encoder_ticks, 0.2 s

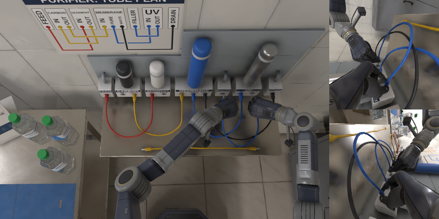R joints 41 46 -42 59 76 -65 -122, 656 -257 101, 70 2 -71, -3 100 0, 1, tips 12 36 124, 17 59 126, 7 45 62, -10 43 56, -22 42 51. L joints -5 55 -58 51 47 -33 -63, 656 -133 102, 70 -1 -71, 2 100 0, 1, tips 12 -35 125, 16 -58 126, 6 -45 63, -10 -43 56, -22 -42 51. Torso joints 697. Base. Camera 253 106 1212, 32 0 -95, 0 -100 0
2514,2566,1565,2718,2918,1314,660,1,12,36,124,17,59,126,7,45,62,-10,43,56,-22,42,51,1995,2672,1390,2623,2587,1674,1332,1,12,-35,125,16,-58,126,6,-45,63,-10,-43,56,-22,-42,51,697,0,0,2048

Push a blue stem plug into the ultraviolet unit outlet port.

2514,2566,1565,2718,2917,1314,660,0,14,51,119,19,44,121,7,45,63,-10,43,55,-21,41,51,1995,2672,1390,2623,2587,1674,1332,0,15,-52,119,18,-43,121,6,-44,63,-10,-43,56,-21,-42,51,697,0,0,2048
